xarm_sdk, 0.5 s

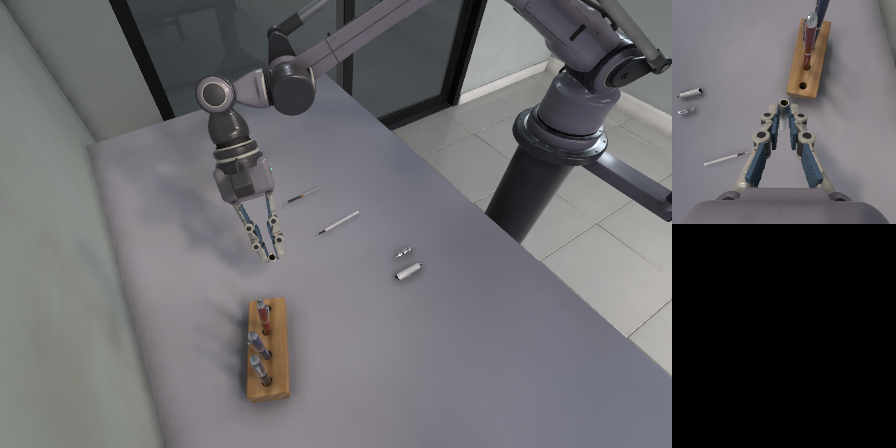R 600 -66 117, 5 53 -85, 97 -24 -9, 11. Camera 675 265 585, -32 -53 -78, -85 52 -1
arm.set_servo_cartesian([600.1, -65.9, 117.5, -173.9, -31.3, 73.0])
arm.set_gripper_position(92)

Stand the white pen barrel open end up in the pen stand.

arm.set_servo_cartesian([614.7, -34.4, 128.4, -178.2, -58.6, 72.5])
arm.set_gripper_position(0)
